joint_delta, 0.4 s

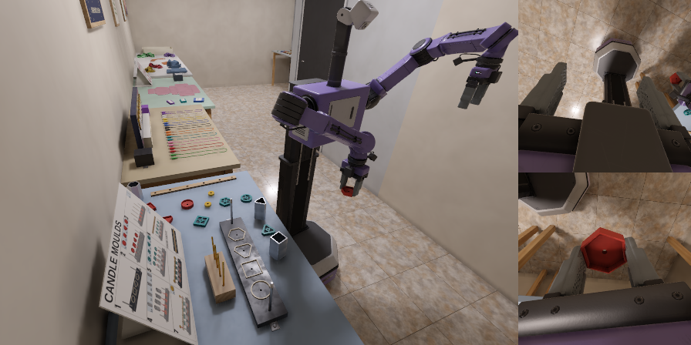R joints 121 46 50 134 73 75 -35, 346 -147 123, 0 0 -100, 100 7 0, 50. L joints 151 29 47 77 2 -123 74, 503 217 469, 0 0 -100, 0 -100 0, 94. Torso joints 766. Base. Camera 845 -943 718, -70 49 -52, 55 83 3

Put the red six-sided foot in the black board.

R501503498500500500497494 L497495500494502499500500 B543497419
